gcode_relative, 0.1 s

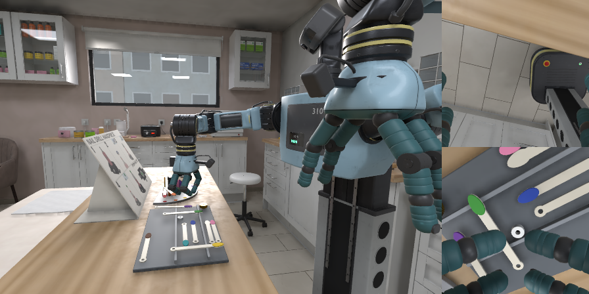R 440 -168 85, 0 -1 -100, 68 74 -1, 12, tips 19 -14 109, 19 14 109, -19 15 110, -19 -14 109. L 392 350 256, 0 0 -100, 0 -100 0, 112, tips 19 66 131, 19 -66 131, -19 -66 131, -19 66 131. Base. Camera 640 509 336, -42 -90 -13, -91 42 1

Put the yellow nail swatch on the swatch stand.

T1 G91 G1 X-0.3 Y24.9 Z-5.7 A-0.1 B-0.1 C3.7 S12.1
